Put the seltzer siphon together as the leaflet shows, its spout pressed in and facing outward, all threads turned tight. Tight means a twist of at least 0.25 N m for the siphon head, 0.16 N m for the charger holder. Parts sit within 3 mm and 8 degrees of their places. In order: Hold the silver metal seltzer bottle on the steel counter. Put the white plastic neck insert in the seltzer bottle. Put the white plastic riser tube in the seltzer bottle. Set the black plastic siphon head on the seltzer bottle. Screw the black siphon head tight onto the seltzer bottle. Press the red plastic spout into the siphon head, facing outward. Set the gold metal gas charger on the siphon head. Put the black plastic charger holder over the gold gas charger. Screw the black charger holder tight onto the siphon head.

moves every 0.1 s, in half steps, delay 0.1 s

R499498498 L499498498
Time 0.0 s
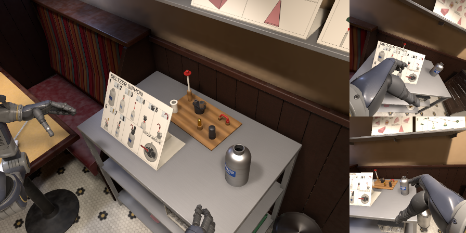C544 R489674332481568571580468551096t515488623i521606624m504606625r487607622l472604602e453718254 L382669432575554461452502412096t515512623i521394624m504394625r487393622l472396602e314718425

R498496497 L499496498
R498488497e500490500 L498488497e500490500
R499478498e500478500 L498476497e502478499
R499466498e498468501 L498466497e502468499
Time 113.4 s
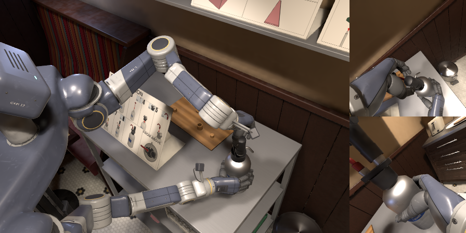C544 R539726406550530581585498448090t516490623i522595625m505594626r488595623l473590609e421690354 L539677401500600499437500423037t515479624i524427625m506427625r490460566l478461559e481621451

L497498498501394503500e536452403
L497498498501394503500e528470410
L497498498502404501500e520480422
L498498499500420500500e515490440
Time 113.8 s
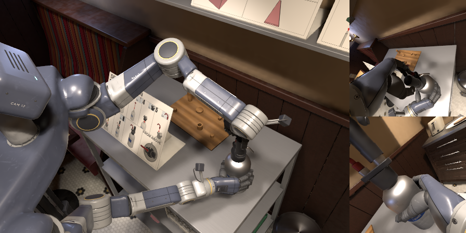C544 R539725406550530581585498448090t516490623i522595625m505595626r488595623l473590609e421690354 L538677401500600500512500401037t515479624i524427625m506427625r490460566l478461559e489612431

L498498499500446500500e508494460
L498498499500478500500
L498498499500496500500
hold
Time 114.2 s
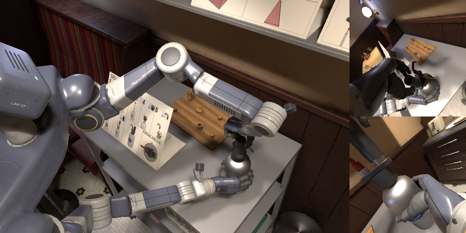C544 R539725406550530581585498448090t516490623i522595625m505595626r488595623l473590609e421690354 L538677401500600500543500410037t515479624i524427625m506427625r490460566l478461559e491610422

hold
L501500498500504500500t500495500i500505500m500505500
L499500497500512500500
L498500499500532500500t500495500i500505500m500505500
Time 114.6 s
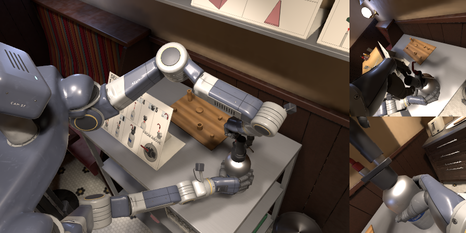C544 R539725406550530581585498448090t516490623i522595625m505595626r488595623l473590609e421690354 L539677401500600500541500409032t515477624i524430625m506429625r490460566l478461559e491610422

L499500502500556500500t500496500i500505500m500505500
L498500499500580500500t499500500i500501500m500501500
L498500499500598500500t500492498i499503499m500503498r500500499l500500499e474490565
L498500499500604500500t500484495i499506498m500507497r500500497l501500497e471516587
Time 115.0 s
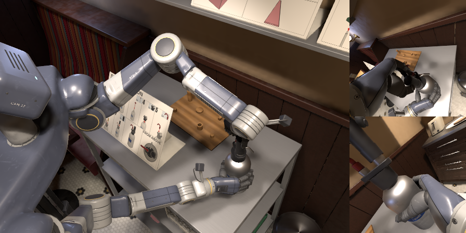C544 R539725406550530581585498448090t516490623i522595625m505595626r488595623l473590609e421690354 L539677401500600500493500400027t516475625i524433626m506432626r490460566l478461559e488606428

L498500499500604500500t501478493i499509497m500509496e467536597
L498500499500604500500t500480494i499509497r500500497l501499497e459550601
L500498500500604500500t500480494i498510497m499510497r500500497e449552598
L500498500498604499500l501499498e440560594
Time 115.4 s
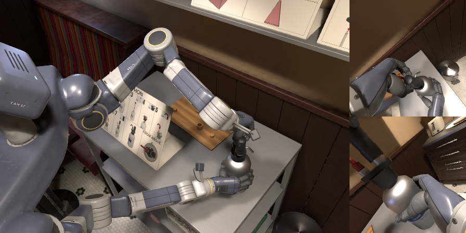C544 R539725406550530581585498448090t516490623i522595625m505595626r488595623l473590609e421690354 L538677401499600500423500436024t516473624i524434625m506433625r490460562l479461556e481613448

L500498500498602499500r500500497l500500498
L500498500500596500500
L500500500500592500500r500499497l500500498
L500500500498586499500e460538533
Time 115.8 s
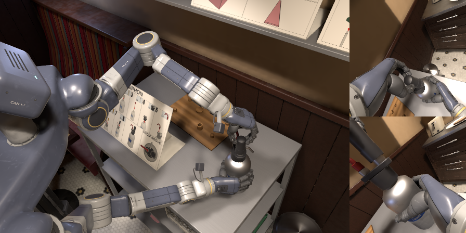C544 R539725406550530581585498448090t516490623i522595625m505595626r488595623l473590609e421690354 L538677401500600501400500506024t516473624i523434625m505434625r490460559l479460553e468624466

L500498500497582501500
L501498498499582502500t499480494r499499498l500499499
L503498499499584502500
Rm499480498r501493500l501497501 L501500498499586502500e523538484
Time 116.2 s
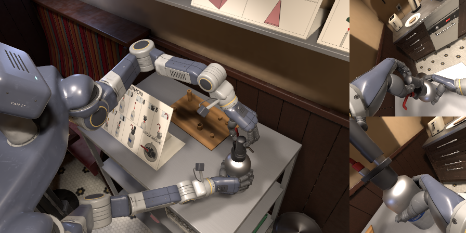C544 R539725406550530581585498448090t516490623i522595625m505595626r488595623l473590609e421690354 L538677401500600501424500565024t516473624i523434625m505434625r490458557l479459552e462633471

L499500497499592502500t498480494r500499499l500499499e539520471
L499498497499600502500
L501498498499604502500
L499500497501606503500e577492424
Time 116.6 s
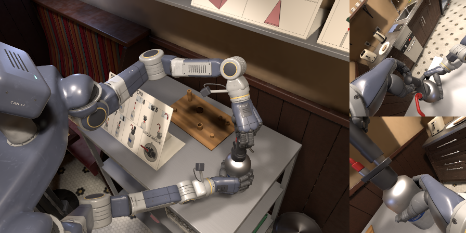C544 R539725406550530581585499448090t516490623i522595625m505595626r489595622l474590609e421690354 L538677402501600501485500599023t516472624i523434625m505434625r490457556l478458551e470640465

L499498494499596504500
L499498494499578504500
L498498496501552503500
hold
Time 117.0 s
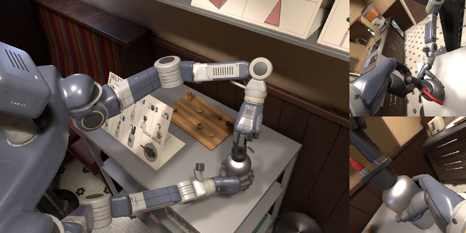C544 R539725406550530581585499448090t516490623i522595625m505595626r489595622l474590609e421690354 L539678401501600500548500588023t516472624i523434625m505434625r490457556l478458551e484638450

hold
Lt497480494
L498498496500502500500t497481494i499509498m501509497
L501498496500500500500t499491498i500504499m500504499
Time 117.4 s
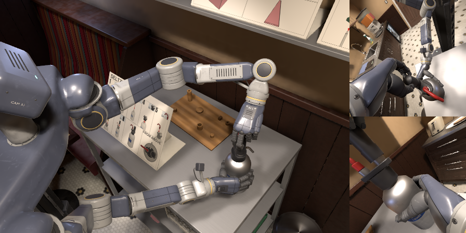C544 R539726406550530581585499448090t516490623i522595625m505595626r489595622l474590609e421690354 L538678402500600500552500585023t515472624i523434625m505434625r490457556l478458551e485638447

L501498496500494500500t501500500i500499500m499500500
L499498497500476500500t501502500i500498500m499499500e488498521
L499498497500454500500t501502500i499497500m500498500
L498498499500428500500t500503500i499497500m500496500
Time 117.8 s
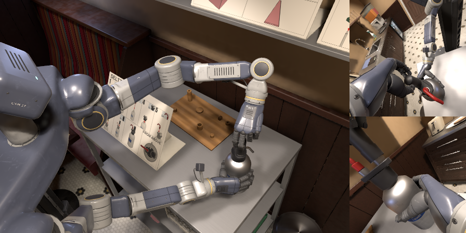C544 R539726406550530581585499448090t516490623i522595625m505595626r489595622l474590609e421690354 L539678401500600500541500591028t516475624i524431625m505432626r490457556l478458551e484638449

L498500499500406500500t500504500i500496500m500495500r500501502l500501502e438514572
L496500499500396500500m501496500r500501503l500501503
L496498499500394500500t499502500r500502507l501502506e431490562
L498498496498400499500l500501504e443462548
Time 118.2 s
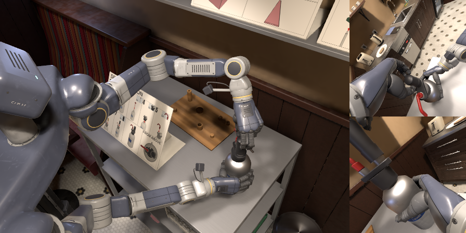C544 R539726406550530581585498448090t516490623i522595625m505595626r489595622l474590609e421690354 L539677402500600501472499596036t516479624i524427625m506427626r490459558l478459553e471640463

L498498496498410499500r500500504l500500503e457440531
L498500499498416499500r500500502l500500502
L499500497498420499500r500500502
L498500496500422500500r500500502l501500501e504452491
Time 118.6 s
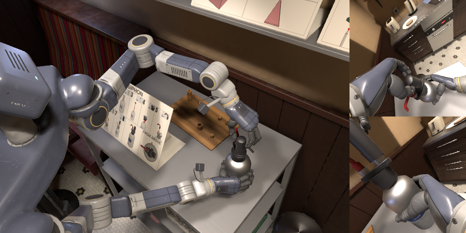C544 R539726406550530581585498448090t516490623i522595625m505595626r489595622l474590609e421690354 L539677401500600500418500557037t515479624i524427625m506427626r490460564l478460558e462629471

L498500496500420500500r500500502l501500501e524492483
L499500497500414500500
L501498498500408500500
L500498500500402500500l500501501
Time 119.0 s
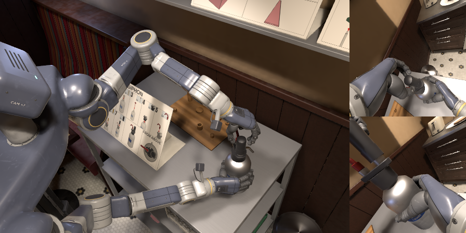C544 R539726406550530581585498448090t516490623i522595625m505595626r489595622l474590609e421690354 L539677401500600500400500498037t515479624i524427625m506427626r490460566l479460559e466623467

L498500499500396500500
L499498497502392501500e573486412
L499498497502390501500
L497500498502392501500e554480408
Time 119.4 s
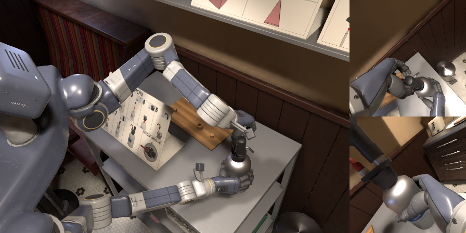C544 R539726406550530581585498448090t516490623i522595625m505595626r489595622l474590609e421690354 L539677401501600499431500428037t515479624i524427625m506427626r490460566l479461560e480619453

L494502498501392503500e540458404
L497498498501392503500e532462405
L497498498501394503500e524470409
L499498497500410500500e517486429
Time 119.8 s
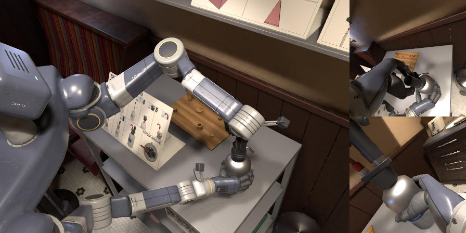C544 R539726406550530581585499448090t516490623i522595625m505595626r489595622l474590609e421690354 L539678401500600500506500400037t515479624i524427625m506427626r490460566l479461560e489613433

L499496497500430500500e515508454
L498498499500458500500
hold
Ri499476500r500492501l499497501
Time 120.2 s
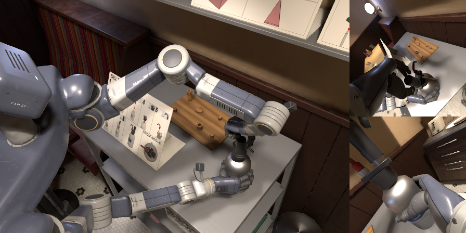C544 R539726406550530581585498448090t516490623i522595625m505595626r489595622l474590609e421690354 L539677401500600500549500413037t515479624i524427625m506427626r490460566l479461560e492612422

hold
Lt500497500i500503500m500504500
L498500499500504500500t500495500i500505500m500506500
L498500499500510500500t500495500
L498498499500530500500t500496500i500505500m500506500
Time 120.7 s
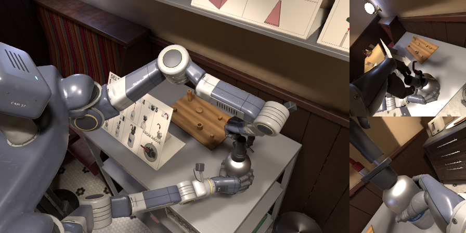C544 R539726406550530581585498448090t516490623i522595625m505595626r489595623l473590609e421690354 L539677401500600500547500412032t515477624i524430625m506430626r490460566l479461560e492612422

L498498499500554500500t500496500i500505500m500501500e486472517
L498500499500578500500t500498500i500501500m500502499
L498500499500598500500t501490498i499503499m500505498r500500498l500499498e473476557
L498500499500606500500t501483495i499507498m500509497r500500497l501500497e470500579
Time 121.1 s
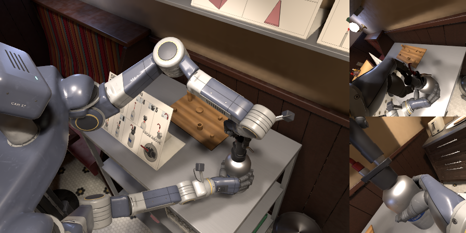C544 R539726406550530581585498448090t516490623i522595625m505595626r489595623l473590609e421690354 L539677401500600500510500401026t515474625i524433626m506432626r490460566l479461560e488607427

L498500499500608500500t501479493i499509497m500511496r500500497l501499497e467524594
L498500499500608500500r500500497l501499497e462550605
L500500500500606500500t500479493i499510497m500512495r500500497e454560602
L500500500500604500500m500512496r500500497l500500498
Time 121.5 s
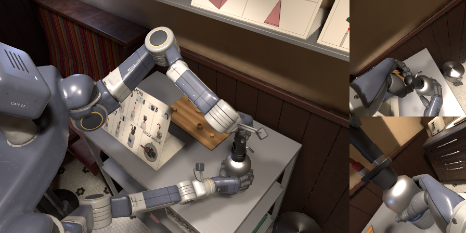C544 R539726406550530581585498448090t516490623i522595625m505595626r489595623l473590609e421690354 L538678401499600500442500419024t516472624i524434625m506433625r490460563l479460556e481612447

L498500499500604500500r500500497l500500498e436558585
L498498499500598500500
L500500500498592499500r500499497l500499498e443522551
L501500498498588499500e456500533
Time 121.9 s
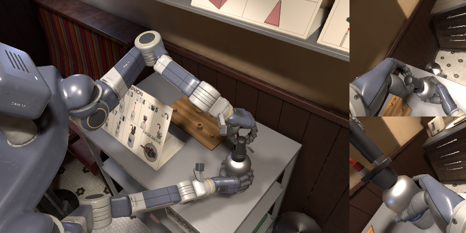C544 R539726406550530581585498448090t516490623i522595625m505595626r489595623l473590609e421690354 L538678401499600501400499493023t516473624i524435625m506434626r490460559l479460553e468623465

L499500497500584500500
L501500498499580502500r500499499l500499499
Re501502498 L501500498499580502500e503556502
L500500500499582502500
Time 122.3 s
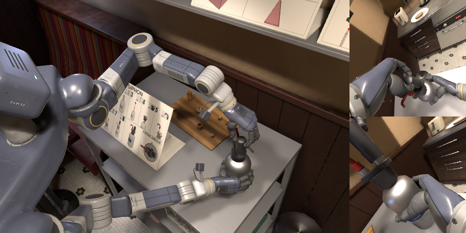C544 R539726406550530581585498448090t516490623i522595625m505595626r489595623l473590609e421690354 L538678401500600501416500555023t516473624i524435625m506434626r490459557l478459552e462629471

Rt495544502r499493500l501497501 L499498497499586502500r499499499
L499500497499596502500e556534458
L499500497501606503500
L499500497501608503500e577498427
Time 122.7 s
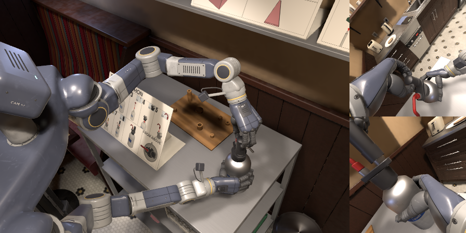C544 R539726406550530581585499448090t516490623i522595625m505595626r488595622l474590609e421690354 L539678402501600500468500595023t516473624i524434625m506434626r490458556l478458551e468639466

L498498496501606503500
L498498496501590503500
L498498496501568503500
L498498496502538501500
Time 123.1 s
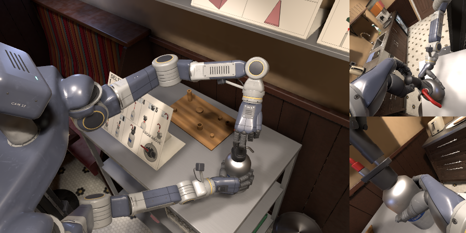C544 R539726406550530581585499448090t516490623i522595625m505595626r488595622l474590609e421690354 L539678402501600500536500593023t516472624i524434625m506434626r490458556l478458551e483638450

hold
Rr500492501l500497501
hold
Lt499485496i498507498m500508497
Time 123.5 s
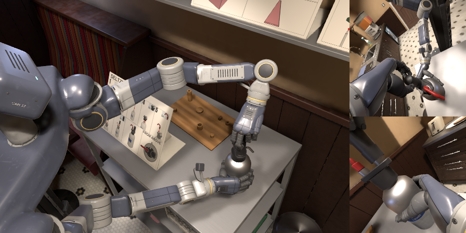C544 R539726406550530581585499448090t516490623i522595625m505595626r488595622l474590609e421690354 L539678402501600500556500583023t516472624i524434625m506434626r490458556l478458551e486637446

L498498496500496500500t500496499i500502499m500502499
L498498496500488500500t500501500i500499500m500499500e495492511
L498498499500466500500t500502500i500498500m500498500
L498498499500440500500t500503500i500496500m500497500
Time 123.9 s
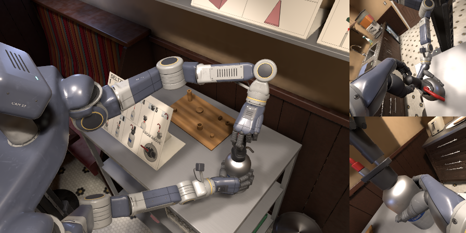C544 R539726406550530581585499448090t516490623i522595625m505595626r488595623l474590609e421690354 L539678401500600500553500585026t516474624i525433625m506433626r490458556l478458551e485637447

L498500499500416500500t500504500i500496500m500495500r500500501
L498500499500400500500t500505500i500495500m500495500r500502503l500500503e430508576
L497498498500394500500t499503500i499497500r500502506l501502505
L497498498500396500500r500501504l501503504e435484555
